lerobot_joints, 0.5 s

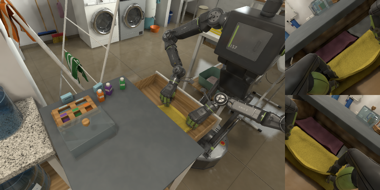R joints 23 54 -69 116 -2 -47 76, 392 -162 754, 11 16 -98, 97 17 14, 0, tips 17 37 125, 21 50 126, 9 52 126, -12 47 122, -28 49 109. L joints 36 29 -86 108 -6 -67 85, 395 12 752, 13 -14 -98, -98 16 -15, 0, tips 15 -38 125, 21 -50 125, 2 -47 125, -13 -47 122, -28 -49 109. Torso joints 447. Base. Camera 982 241 1495, -48 -53 -70, -78 62 6
{"right_j1.pos": 23.1, "right_j2.pos": 53.5, "right_j3.pos": -69.4, "right_j4.pos": 115.7, "right_j5.pos": -1.8, "right_j6.pos": -46.6, "right_j7.pos": 75.8, "right_grip.pos": 0, "right_thumb_x.pos": 16.7, "right_thumb_y.pos": 37.1, "right_thumb_z.pos": 125.1, "right_index_x.pos": 20.9, "right_index_y.pos": 49.9, "right_index_z.pos": 125.5, "right_middle_x.pos": 8.7, "right_middle_y.pos": 51.5, "right_middle_z.pos": 126.3, "right_ring_x.pos": -12.2, "right_ring_y.pos": 46.9, "right_ring_z.pos": 121.6, "right_little_x.pos": -28.0, "right_little_y.pos": 49.0, "right_little_z.pos": 109.0, "left_j1.pos": 36.2, "left_j2.pos": 29.0, "left_j3.pos": -86.0, "left_j4.pos": 108.2, "left_j5.pos": -6.2, "left_j6.pos": -66.5, "left_j7.pos": 85.0, "left_grip.pos": 0, "left_thumb_x.pos": 14.7, "left_thumb_y.pos": -38.3, "left_thumb_z.pos": 124.6, "left_index_x.pos": 21.0, "left_index_y.pos": -49.7, "left_index_z.pos": 125.5, "left_middle_x.pos": 2.3, "left_middle_y.pos": -46.8, "left_middle_z.pos": 124.8, "left_ring_x.pos": -12.5, "left_ring_y.pos": -47.1, "left_ring_z.pos": 121.9, "left_little_x.pos": -28.0, "left_little_y.pos": -49.2, "left_little_z.pos": 109.4, "t1.pos": 447.3, "forward.pos": 0.0, "left.pos": 0.0, "turn_left.pos": 0.0}

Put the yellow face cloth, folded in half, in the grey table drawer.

{"right_j1.pos": 23.1, "right_j2.pos": 53.6, "right_j3.pos": -69.4, "right_j4.pos": 115.7, "right_j5.pos": -1.8, "right_j6.pos": -46.6, "right_j7.pos": 75.8, "right_grip.pos": 48, "right_thumb_x.pos": 14.5, "right_thumb_y.pos": 9.2, "right_thumb_z.pos": 124.7, "right_index_x.pos": 20.4, "right_index_y.pos": 79.4, "right_index_z.pos": 125.8, "right_middle_x.pos": 3.6, "right_middle_y.pos": 78.5, "right_middle_z.pos": 125.6, "right_ring_x.pos": -14.1, "right_ring_y.pos": 80.7, "right_ring_z.pos": 122.5, "right_little_x.pos": -27.3, "right_little_y.pos": 84.8, "right_little_z.pos": 109.2, "left_j1.pos": 36.2, "left_j2.pos": 29.0, "left_j3.pos": -86.0, "left_j4.pos": 108.3, "left_j5.pos": -6.2, "left_j6.pos": -66.5, "left_j7.pos": 85.0, "left_grip.pos": 50, "left_thumb_x.pos": 15.0, "left_thumb_y.pos": -9.2, "left_thumb_z.pos": 125.2, "left_index_x.pos": 21.3, "left_index_y.pos": -82.0, "left_index_z.pos": 125.7, "left_middle_x.pos": 1.7, "left_middle_y.pos": -83.9, "left_middle_z.pos": 126.5, "left_ring_x.pos": -12.8, "left_ring_y.pos": -79.6, "left_ring_z.pos": 122.2, "left_little_x.pos": -29.2, "left_little_y.pos": -82.0, "left_little_z.pos": 110.4, "t1.pos": 447.3, "forward.pos": 0.2, "left.pos": 0.0, "turn_left.pos": 0.0}
